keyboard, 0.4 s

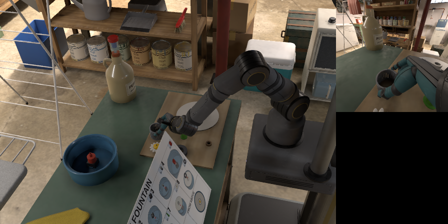R -104 1010 1030, -67 73 13, 18 0 98, 44, tips 13 1 104, 13 77 107, 5 36 62. Base. Camera 1063, -4 67 74, 100 6 0

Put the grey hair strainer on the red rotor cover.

> x4 thumb 0 4 0 index 0 4 0
